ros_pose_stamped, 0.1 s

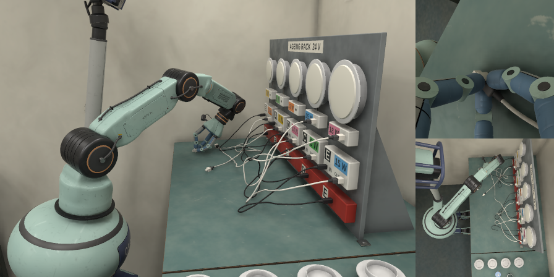R 280 448 820, -66 -8 -74, 74 9 -67, 5, tips 0 -9 142, 11 5 144, -11 5 144. Base. Camera 250 -867 1252, 5 96 -29, 100 -7 -4
pose: {position: {x: 0.2805, y: 0.4482, z: 0.8197}, orientation: {x: -0.618, y: -0.700, z: 0.267, w: 0.238}}
gripper: {position: 0.0053}
thumb: {thumb_x: 0.0000, thumb_y: -0.0086, thumb_z: 0.1425}
index: {index_x: 0.0106, index_y: 0.0048, index_z: 0.1437}
middle: {middle_x: -0.0107, middle_y: 0.0048, middle_z: 0.1441}
base: {forward: 0.0000, left: 0.0000, turn_left: 0.000}

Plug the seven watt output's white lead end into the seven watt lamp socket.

pose: {position: {x: 0.2827, y: 0.4486, z: 0.8346}, orientation: {x: -0.618, y: -0.700, z: 0.266, w: 0.237}}
gripper: {position: 0.0000}
thumb: {thumb_x: 0.0000, thumb_y: -0.0043, thumb_z: 0.1403}
index: {index_x: -0.0084, index_y: -0.0003, index_z: 0.1326}
middle: {middle_x: 0.0098, middle_y: 0.0003, middle_z: 0.1316}
base: {forward: -0.0001, left: -0.0002, turn_left: 0.000}
